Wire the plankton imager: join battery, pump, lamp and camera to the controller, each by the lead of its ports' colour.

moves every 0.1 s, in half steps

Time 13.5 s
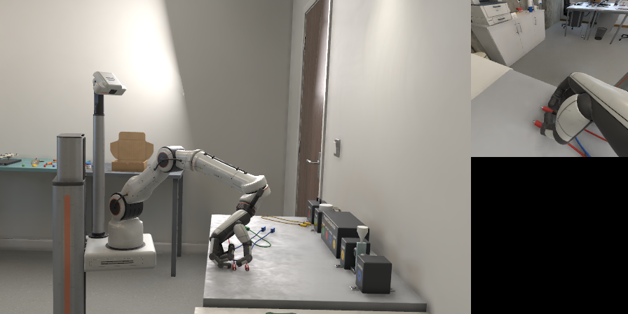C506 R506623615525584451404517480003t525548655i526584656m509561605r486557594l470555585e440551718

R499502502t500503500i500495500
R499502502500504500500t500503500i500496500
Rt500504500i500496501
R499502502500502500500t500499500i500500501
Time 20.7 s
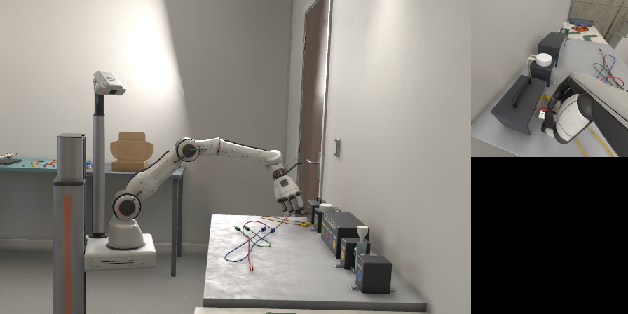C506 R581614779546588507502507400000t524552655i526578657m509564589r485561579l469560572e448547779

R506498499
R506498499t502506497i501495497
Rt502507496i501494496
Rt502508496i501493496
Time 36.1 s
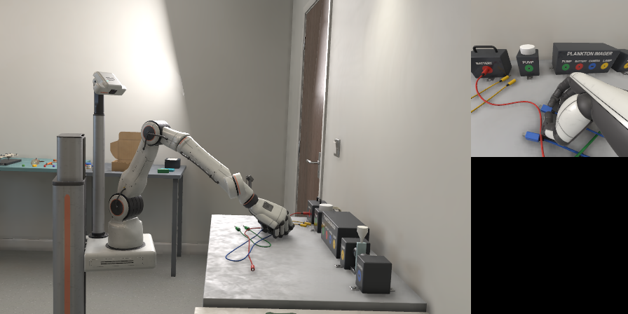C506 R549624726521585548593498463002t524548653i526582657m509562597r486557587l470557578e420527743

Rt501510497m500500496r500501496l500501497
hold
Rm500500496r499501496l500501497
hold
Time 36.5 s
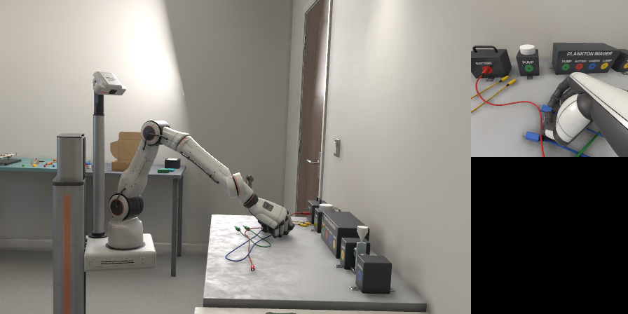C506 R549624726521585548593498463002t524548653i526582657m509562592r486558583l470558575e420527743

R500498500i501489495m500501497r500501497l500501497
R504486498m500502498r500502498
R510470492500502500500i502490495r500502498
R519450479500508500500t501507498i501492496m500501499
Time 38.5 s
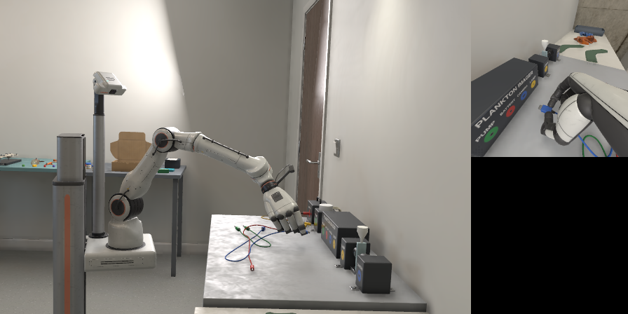C506 R567610678549587508512503401003t524549654i526582657m509564589r486561579l469559572e432534742

R542518463499530502500
R542524478497520501500
R534522492
R519510501
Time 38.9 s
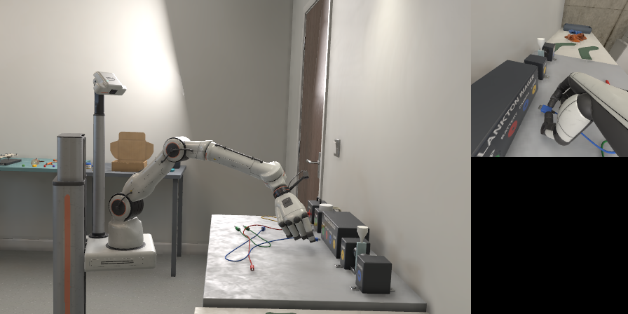C506 R576615673549587502500502400003t524549654i526582657m509564589r486561579l469559572e443543739

R506502502t501509497i502490495
Rt501508497i502491495
Rt501505499i501494497l500501500
Rt501504499
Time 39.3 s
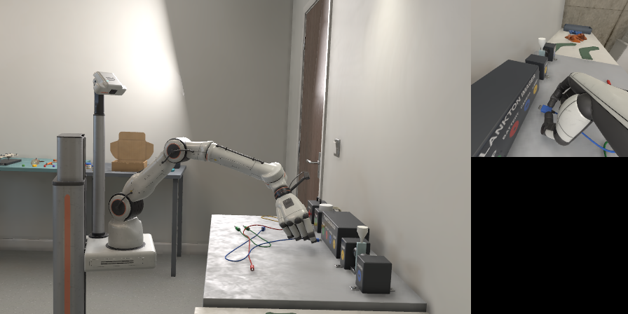C506 R576615673549587502500502400004t524548654i526583657m509564589r486561579l469560572e444544739

R505498503502498497500
R514498505502496494500
R519498504500494493500
R521498505503492492500
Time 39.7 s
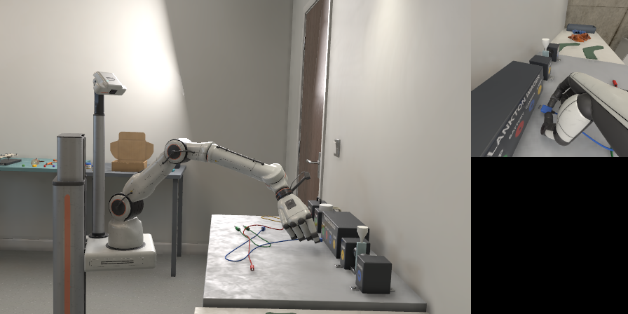C506 R580615674552585504504503400004t524548655i526583657m509564589r486561579l468560572e445545739

R519498504502494494500
R515498503t501506498i501493496l501499500
R512496503t501505498i501494497
R511496502
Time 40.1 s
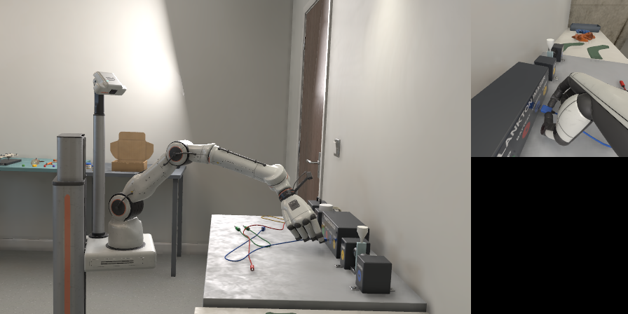C506 R584615675554584506506503400004t524548654i526582657m509564589r486561579l469559572e447547738

R509498501
R506498502
R502496501
R502496501t502506498i501493496
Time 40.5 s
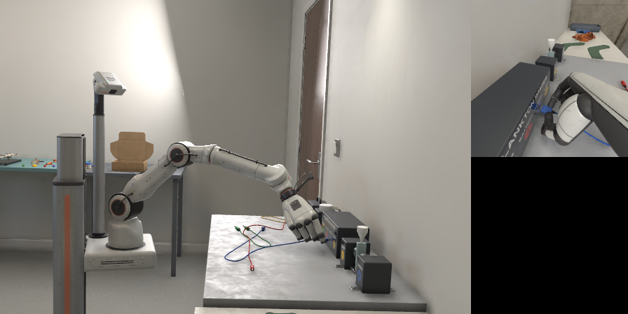C506 R585615674554584506506503400004t523548654i526582657m509564589r486561579l469559572e448548738

Rt502507498i501492496
Rt502508497i502491495
Rt502509497i502490495
Rt502511496i502489494
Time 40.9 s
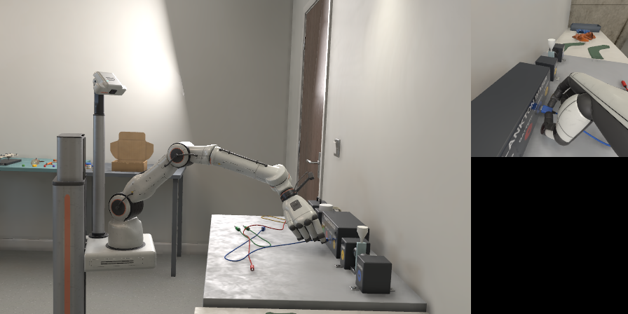C506 R585615674554584506506503400003t524549654i526582657m509564589r486561579l469559572e448548738

R496496502
R493496503
R493494500507502505500t501509497i502490494
R496492499515506510500t500505499i501493496
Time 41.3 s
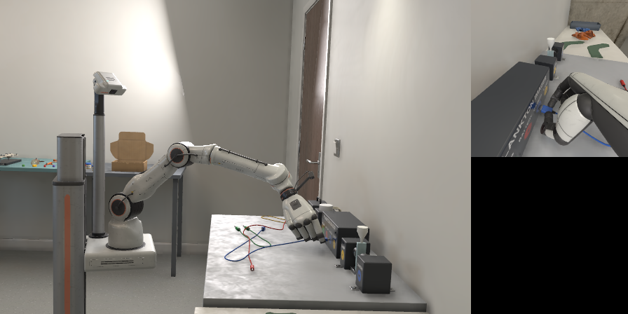C506 R584615675552585508504507400003t524549654i525583657m509564589r486561579l469559572e448548738

R502492501512504511500t501506498i502492495
R504496505507502507500t501507498i502491495
R505496503t501509497i502490495
R506496502t501510496i502489494
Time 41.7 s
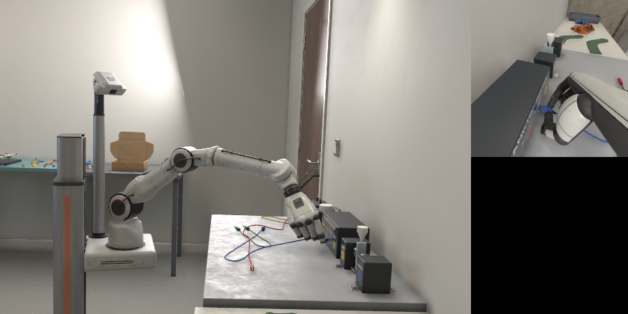C506 R585614675548587511502512401003t524549654i526583657m509564589r486561579l469559572e452553736

R506496502
hold
hold
hold
R502498504498500499500t503518492i504481489m500500502r500500502l501500502
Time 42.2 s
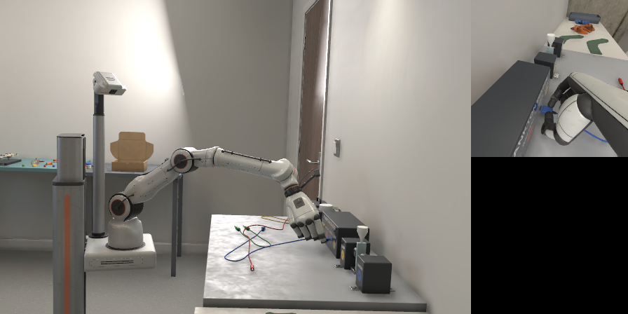C506 R585614675548587511502512401003t523549654i526583657m509564589r486561579l469559572e452554736

R504498505496500499500t505529485i506471481r500499502
R505496506493500500500t506532481i506468477m500500501r500500501
R507498507493500500500t507532482i504467477m500500499r500500499l500500499
R505500506493502500500t508532481i506467476l500500499
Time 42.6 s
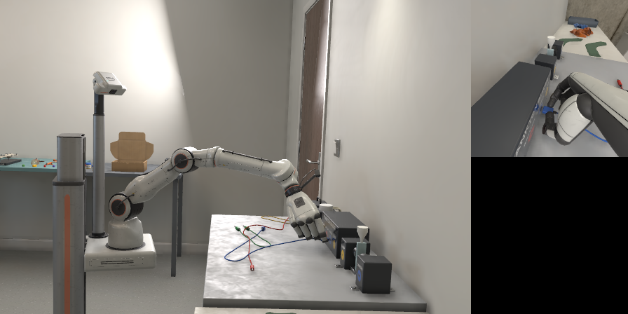C506 R586614675549587508501508400002t521550654i526583657m509564590r486561581l469559573e453554737

hold
hold
R503498507498498499500
hold
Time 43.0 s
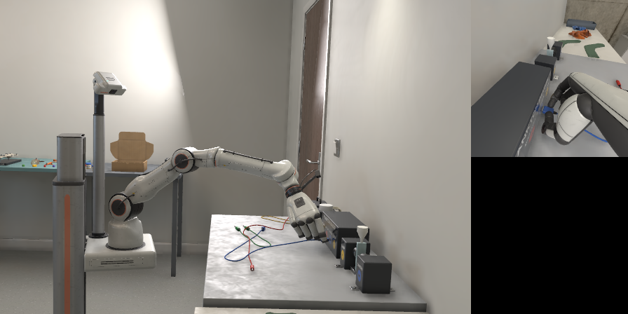C506 R586614675549587506500506400002t523550654i526583657m509564590r486561580l469559572e453554737

hold
R504498505
hold
R505498506500500500500
R507498505500502500500
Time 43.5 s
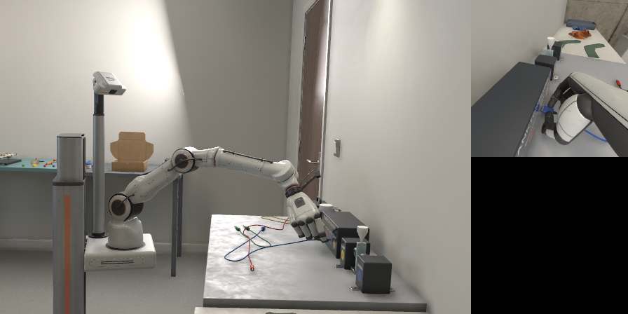C506 R586614675549587506500507400002t523550655i525583657m509564590r486561580l469559572e453554737

R510498507
R512498508498502499500
R512498508
R513498509
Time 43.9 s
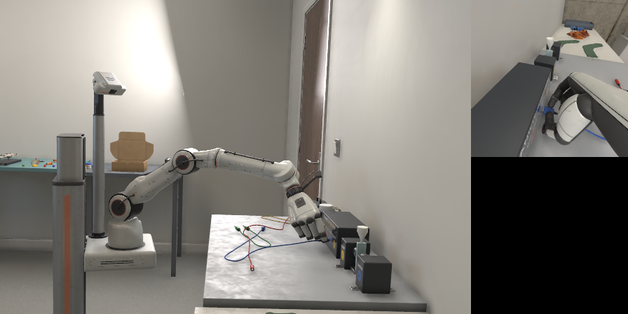C506 R587614675549587504498506400002t522550655i525583657m509564590r486561580l469559572e454555737

R513498509500500500500
R510500510499502502500
R510500510
R510500510498502499500
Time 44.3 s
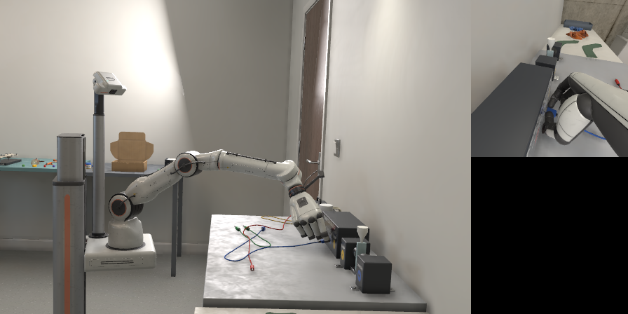C506 R589614675549587503496506400002t522550655i525583658m509564590r486561580l469559572e456558737

R510500510
R510500510500502500500
hold
hold
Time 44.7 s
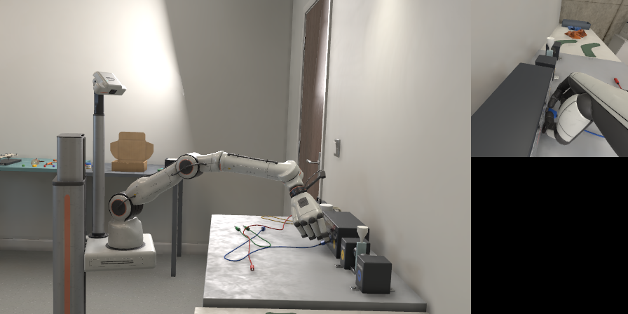C506 R589614675549587502494506400002t522551655i525583658m509564590r486561580l469559572e457560738

R503498509
R499498509
hold
R500496507
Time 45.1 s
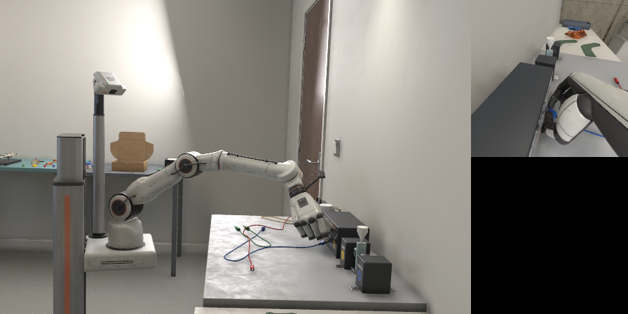C506 R589615675549587503495506400002t524550655i525583658m509564590r486561580l469559572e457559738

hold
hold
hold
R497498505t506529483i507470480m500500499r499501499
R490500500t506525486i506473483m500501498r499501498l500501499
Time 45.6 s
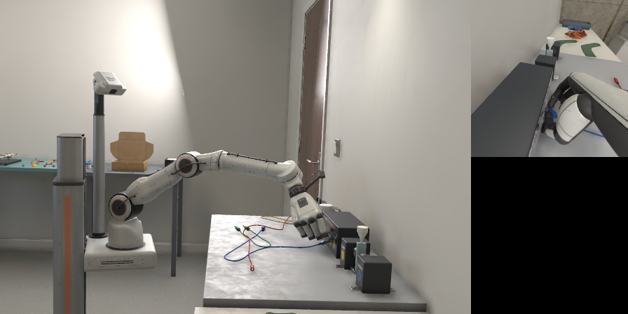C506 R589615675549587503495506400002t524550655i525583657m509564589r486561580l469559572e456558738

R484498499499496504500t505522488i505477486
R479492498497492508500t503519490i504482490r500501498
R477486499495488511500t502515491i502487493m500501498r500502497l500501498
R476486500494488513500t502511494i501491496m500501497
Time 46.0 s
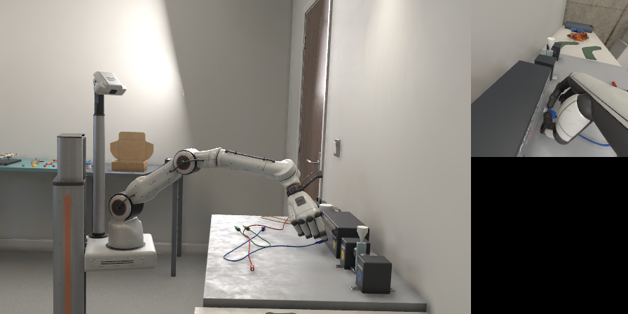C506 R585614675544590503500504400003t525549656i528581657m509565587r485562578l468560571e454555738

R481488499492488512500t501509494i499493496m500500499r500501499
R486490500493490510500t501507496i501496498l501499501
R490494500t500508495m500499502r500500501
R494496501t500507496m500499502l501499502
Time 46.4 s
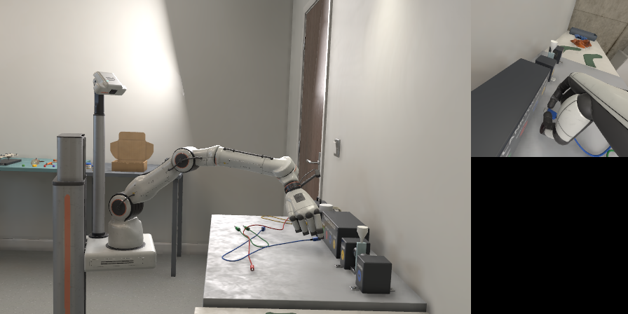C506 R582613675537593502507500400003t526548655i526581657m509565586r486562577l468560570e453553738

Rr500499501
Rm500500501
Rm500500501
R494498501
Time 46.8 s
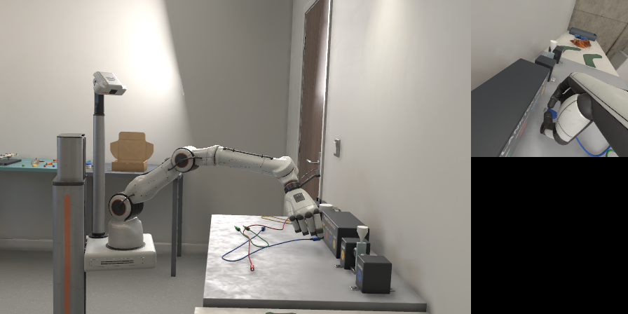C506 R581612675537593502506500400003t525549655i526582657m509564588r486561579l468560571e452553738

R481498499499500504500
R465500498502502508500
R446510497501502513500
R436524498501502516500
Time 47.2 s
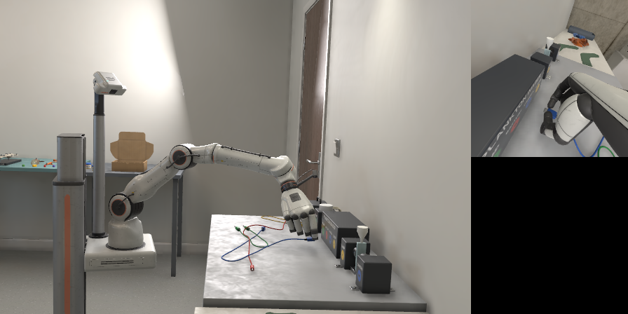C506 R575614674532595502506501400003t525549655i526582657m509564589r486561579l468560571e449549738

R448534498501502513500l501500501
R471536500500502507500t500507497i501493497
R488530499t500508496i501492496
R496518499t500505497i501495497l501500500
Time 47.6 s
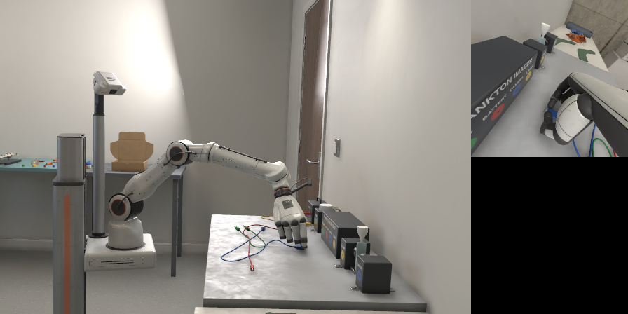C506 R567622674527596502504501400003t525549655i526582657m509564589r486561579l468560572e447547739

Ri501495498
R496504502502500501500t500507497i501494498
Rt501509497i501494498
Rt500509496i501492496
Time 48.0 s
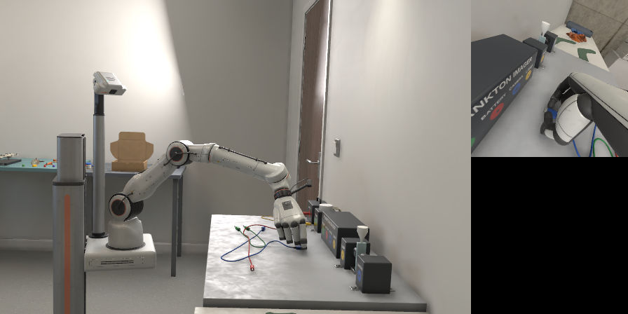C506 R567622674526596503504502400003t525548655i526582657m509564589r486561579l469560572e447547738

Rt501510496
R497498501t501511495i502490495
hold
hold
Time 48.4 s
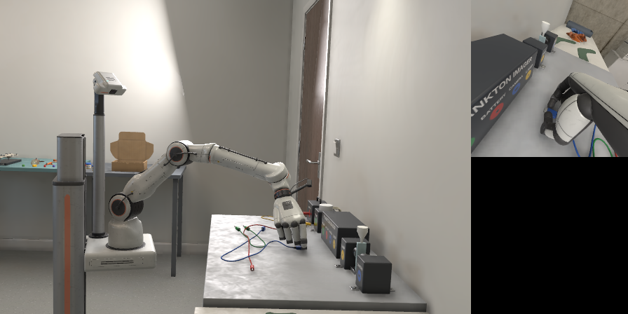C506 R567622674526597503504502400003t525549655i526582657m509564589r486561579l469560572e447547738

hold
Rt500510496i501492496
Rt500504498i500496498
Rt500499500i500501500
hold
Rt500498500i500502500
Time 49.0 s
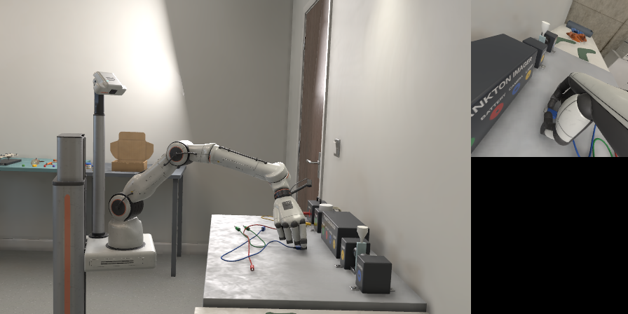C506 R567622674526597503504502400004t525548655i526582657m509564589r486561579l469560572e447547738

Rt500497500i500503500
Rt500495500i499505500m500500501r500500501l500500501
R499496502t500491500i499511500m500499507r500499502l500499502
Rt499493500i498510500m500499508r500497509l501497507
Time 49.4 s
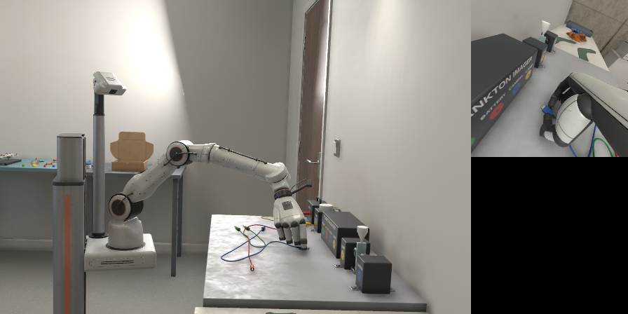C506 R567622674526597503504502400012t525543655i525588657m509564590r486561580l468560573e447547738

Rm500500508r500498506l502497509
Rm500500508r500498509l501498505
Rm500499507r500499507l500500502
Rm500499506l500500502
